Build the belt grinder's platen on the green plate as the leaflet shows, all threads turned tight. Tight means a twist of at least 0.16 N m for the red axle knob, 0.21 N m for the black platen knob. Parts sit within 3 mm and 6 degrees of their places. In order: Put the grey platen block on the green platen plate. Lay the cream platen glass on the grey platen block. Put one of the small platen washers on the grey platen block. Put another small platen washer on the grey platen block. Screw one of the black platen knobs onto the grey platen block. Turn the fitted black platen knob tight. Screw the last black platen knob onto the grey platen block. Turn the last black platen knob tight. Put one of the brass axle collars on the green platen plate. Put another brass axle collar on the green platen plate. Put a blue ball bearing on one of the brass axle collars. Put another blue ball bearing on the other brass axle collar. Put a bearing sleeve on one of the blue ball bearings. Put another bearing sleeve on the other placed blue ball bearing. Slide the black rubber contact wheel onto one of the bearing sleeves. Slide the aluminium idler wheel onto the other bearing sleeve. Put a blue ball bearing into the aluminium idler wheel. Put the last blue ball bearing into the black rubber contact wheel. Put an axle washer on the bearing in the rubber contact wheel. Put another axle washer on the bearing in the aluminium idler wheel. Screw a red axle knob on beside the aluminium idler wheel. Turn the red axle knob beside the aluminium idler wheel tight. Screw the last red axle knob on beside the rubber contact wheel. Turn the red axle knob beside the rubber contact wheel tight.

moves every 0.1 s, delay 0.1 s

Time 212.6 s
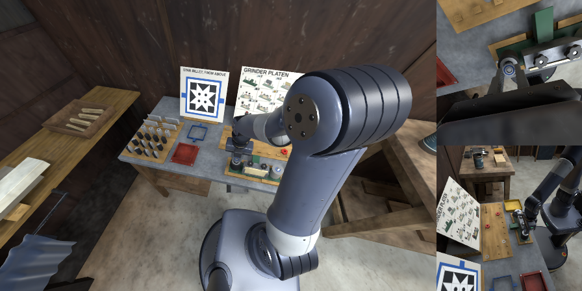C554 R524652338500600500597500477026e537530283

R501510500
R501508500
hold
R500501500
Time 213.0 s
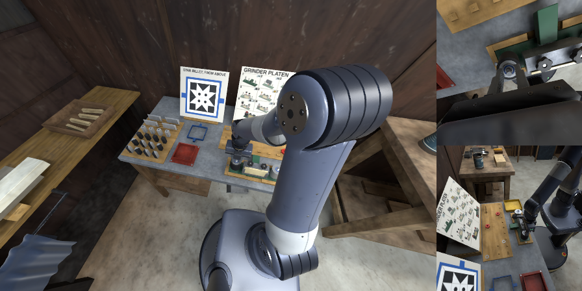C554 R524657338500600500597500477026e536532286

hold
hold
R501500500500500500510
R501500500500500500508
hold
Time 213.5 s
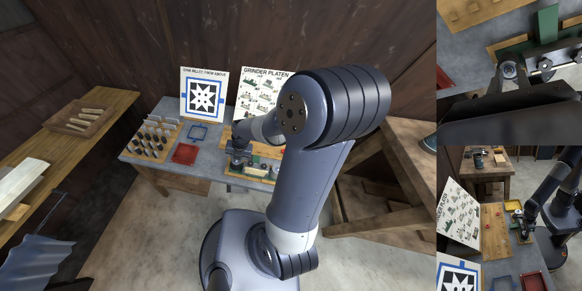C554 R524657338500600500597500477034e536532286

hold
R500496499
R500489499
R500481501
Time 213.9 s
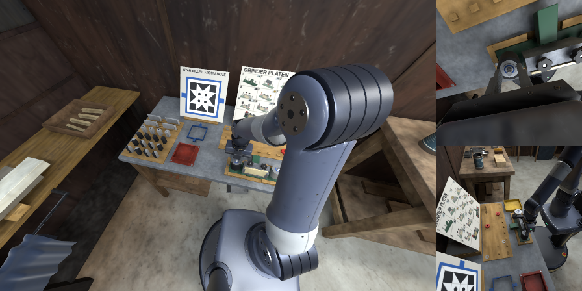C554 R524655338500600500597500477034e536531286

R500476505500500500497
R500480514
R498492524
R497501535
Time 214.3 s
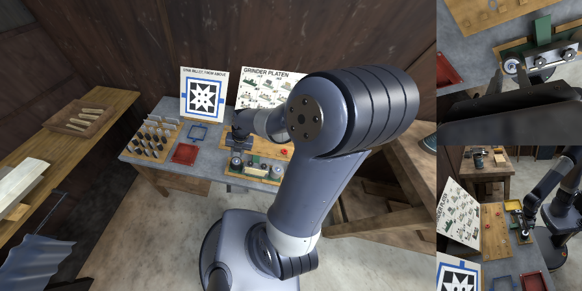C554 R523647344500600500597500477031e537530284

R496506544
R496509548
R495510548
R495510548
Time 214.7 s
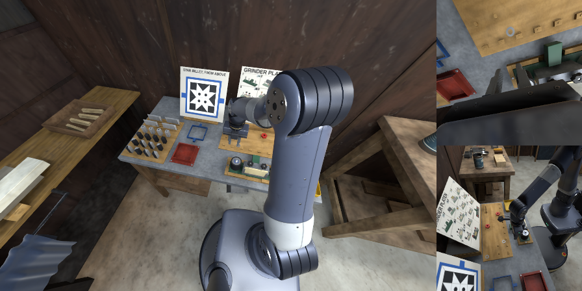C554 R522650362501600500597499477031e535537296

R496510548
R496510548
R495510548
R495510547
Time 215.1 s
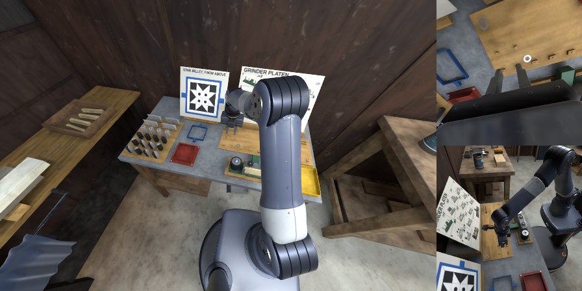C554 R519655386501600499597499477031e532553315

R496510548
R497509542
R497506532
R498503519
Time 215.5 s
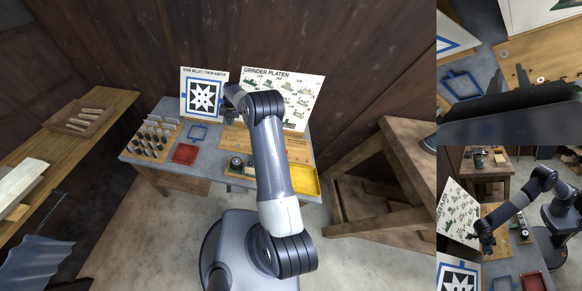C554 R518660404501600499597499477031e531569327

R499501509
R500499503
hold
hold
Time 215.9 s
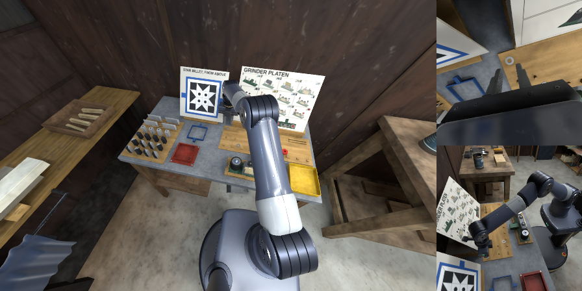C554 R517660407501600500597499477031e531572329

hold
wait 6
R501506498
R501514498
R501523499
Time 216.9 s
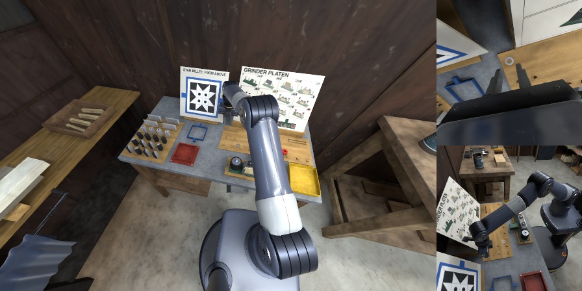C554 R517663407501600500597499477031e531573329

R501527499
R501522499
R501513499
R501506499
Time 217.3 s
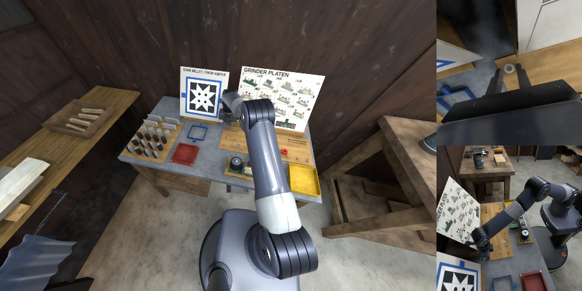C554 R517672407501600500597499477031e530577331

hold
hold
R500499499500500500482
hold
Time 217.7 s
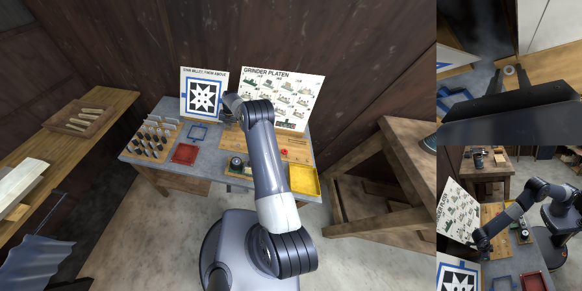C554 R517673407501600500597499477030e530578332

hold
R501499499
R501498499
R501491499
R501481499
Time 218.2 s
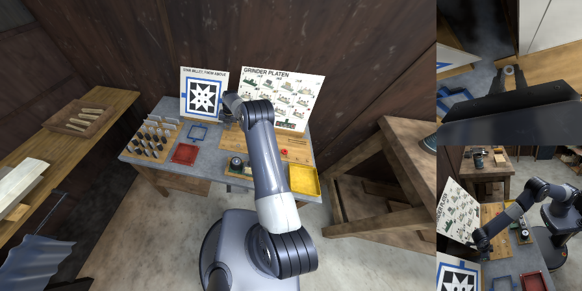C554 R517673407501600500597499477022e530577331

R501469499
R501462497
R501465489
R502474478
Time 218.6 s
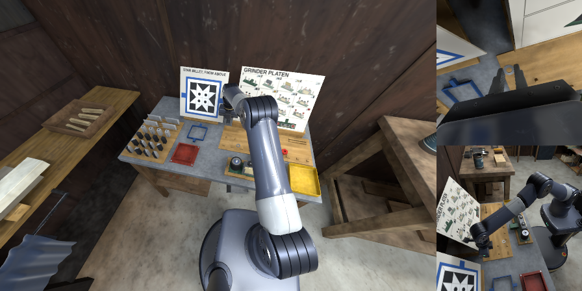C554 R518662407501600500597499477022e531572329

R504482465
R505487455
R506490449
R506490447
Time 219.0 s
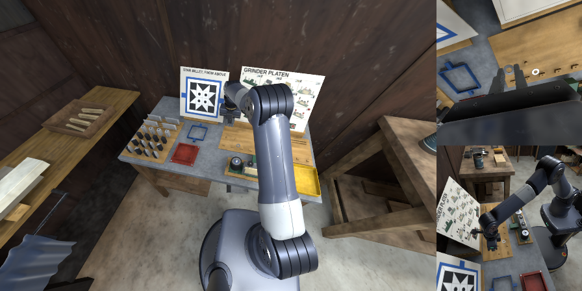C554 R519653393501600500597500477022e532556318

R506490446
R506490447
R506490447
R506490447
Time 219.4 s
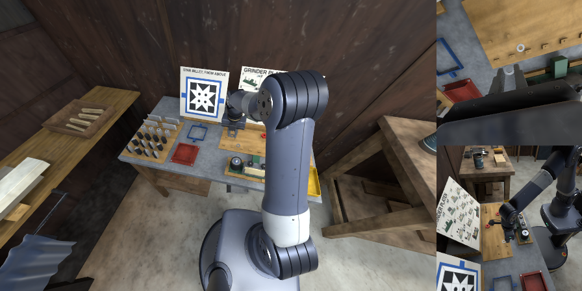C554 R521649367501600501597500477022e535538298

R506490447
R506490448
R505492457
R504494469
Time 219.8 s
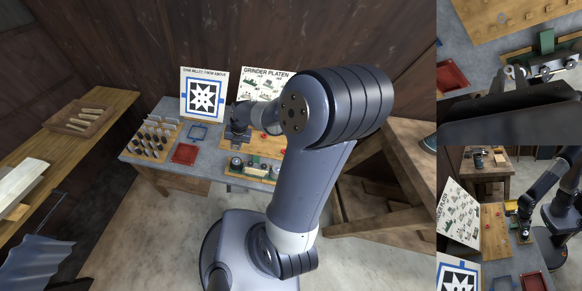C554 R523645344501600501597500477022e538529281

R503497482
R501498492
hold
R501500499
